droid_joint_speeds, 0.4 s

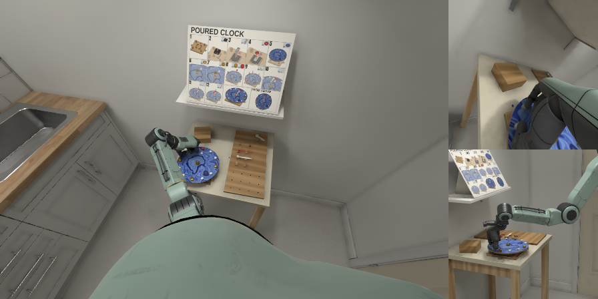R joints -11 30 72 -39 -94 79, 704 -9 46, 5 -3 -100, 28 -96 4, 19, tips 22 30 125, 23 85 128, 8 53 89, -13 49 79. Torso joints 710. Base. Head -17 53. Camera 91 -21 823, 58 -18 -79, -30 -96 0

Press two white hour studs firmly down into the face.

[0.07, 0.03, 0.02, 0.18, -0.04, -0.08, 0.81, 0.001, -0.003, 0.007, -0.002, -0.002, 0.007, 0.000, 0.000, 0.000, 0.000, 0.000, 0.000, -0.001, 0.000, 0.000, -0.002, 0.00, 0.00]
